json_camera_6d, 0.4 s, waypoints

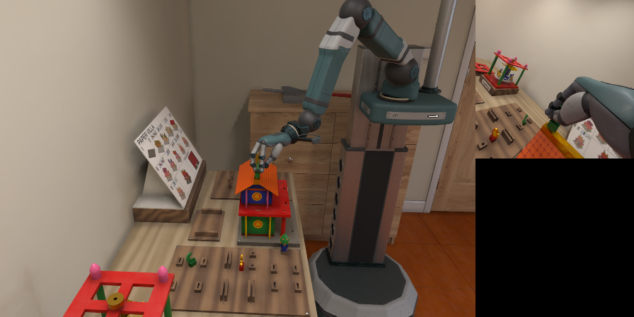R 70 32 1071, -37 93 -1, -84 -34 -43, 0, tips 11 45 123, 21 43 123, 5 57 126. Base. Camera 745, -1 -91 -42
{"arm": {"position": [0.070, 0.032, 1.071], "rotation": [0.403, 0.150, -0.903, -0.836, -0.342, -0.430], "gripper": 0.000, "thumb": [0.011, 0.045, 0.123], "index": [0.021, 0.043, 0.123], "middle": [0.005, 0.057, 0.126]}, "base": [0.000, 0.000, 0.000]}

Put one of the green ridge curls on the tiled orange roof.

{"arm": {"position": [0.071, 0.035, 1.073], "rotation": [0.403, 0.150, -0.903, -0.836, -0.341, -0.430], "gripper": 0.000, "thumb": [0.015, 0.059, 0.117], "index": [0.020, 0.037, 0.120], "middle": [0.005, 0.045, 0.119]}, "base": [0.000, 0.000, 0.000]}
